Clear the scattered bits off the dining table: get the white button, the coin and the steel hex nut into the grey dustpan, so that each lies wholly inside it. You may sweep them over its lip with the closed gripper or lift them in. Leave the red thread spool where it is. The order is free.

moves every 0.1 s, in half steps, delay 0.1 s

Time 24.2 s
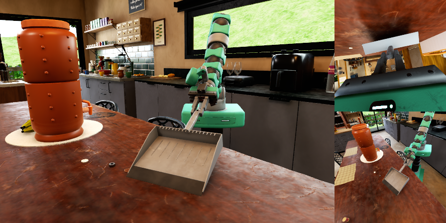C513 R525550463464557426590500456022e565463543

R572522505497500501500e571524492
R568526507e567524495
R561536510500498500500e554530491
R553548514503498499500e538532487
R539558517504498498500e516534480
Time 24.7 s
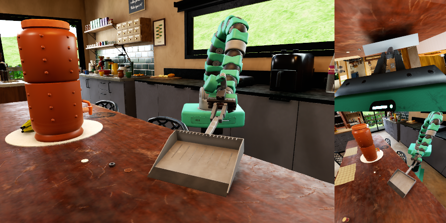C513 R542559465462554425589500455022e583471541

R525560517505498496500e498534474
R513558513507498497500e489532473
R508544510507498497500e487526477
R504520505e489512488
R501504503e492502494
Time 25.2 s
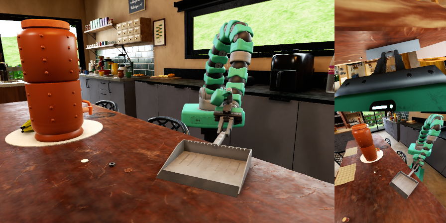C513 R547573468463557427589500455022e583479536

Re494500498
hold
hold
hold
R502498501
hold
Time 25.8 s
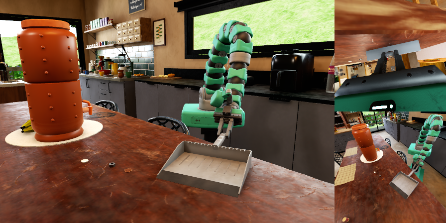C513 R547573468463558427589500455022e583478536

R502498501500500500500
hold
hold
R500498500500500500523
hold
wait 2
